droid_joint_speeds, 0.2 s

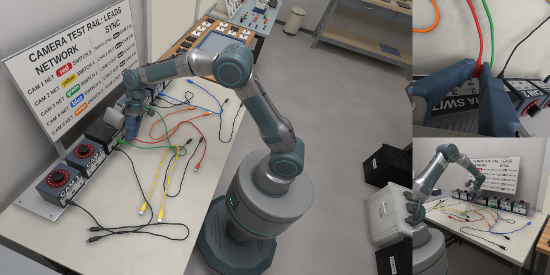R joints 22 40 84 26 60 -13, 639 -141 57, 11 36 -93, 37 85 38, 13. Torso joints 56. Base. Camera 483 512 842, -16 -65 -74, -98 5 17

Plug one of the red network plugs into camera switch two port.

[0.00, 0.08, -0.05, 0.01, -0.02, -0.01, 0.92, 0.000, 0.000, 0.000, 0.00]
